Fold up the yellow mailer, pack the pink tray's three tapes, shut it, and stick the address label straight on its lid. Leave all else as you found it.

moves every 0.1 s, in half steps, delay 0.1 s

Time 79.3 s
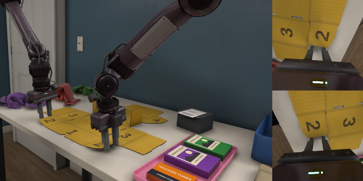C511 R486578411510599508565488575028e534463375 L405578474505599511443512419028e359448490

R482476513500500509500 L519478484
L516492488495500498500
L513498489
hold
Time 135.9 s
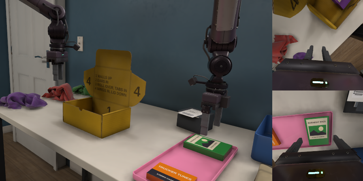C511 R569563420500600500563500577110e547441370 L412538492500600500487500401030e347432489

R495544503
R497540504
R498536501
R499532498
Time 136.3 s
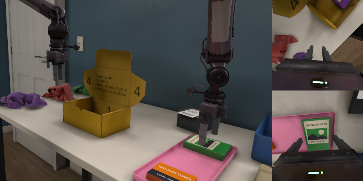C511 R568571421500600500563500578110e544446374 L412538492500600500487500401030e347432489

R498530496
R499528498
R499518498
R497512495498500501486
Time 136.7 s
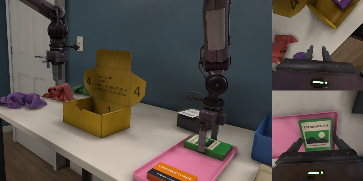C511 R568576421501600501563499578110e541451377 L412538492500600500487500401030e347432489

hold
hold
hold
hold
